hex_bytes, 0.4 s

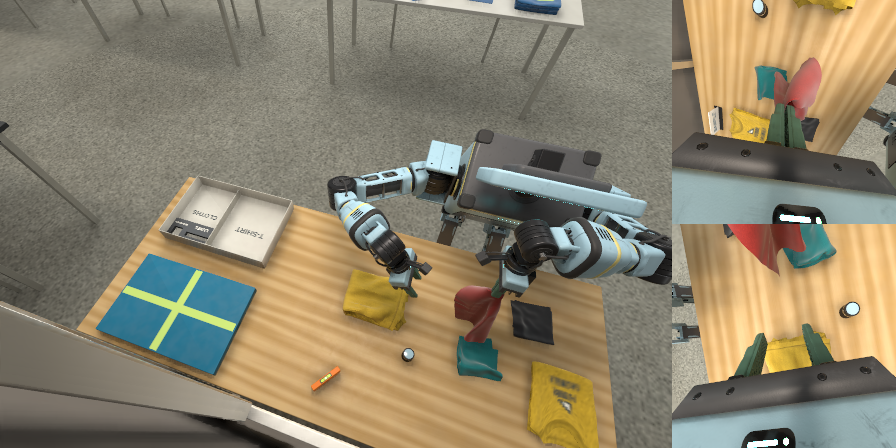R 221 949 386, 48 86 -17, -32 0 -95, 50. L 402 828 318, -5 99 -16, 32 17 93, 2. Base. Camera 1136, -2 84 54, 100 2 0

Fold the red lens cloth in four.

8008008008008008008BA800800800800800800FFF800800800
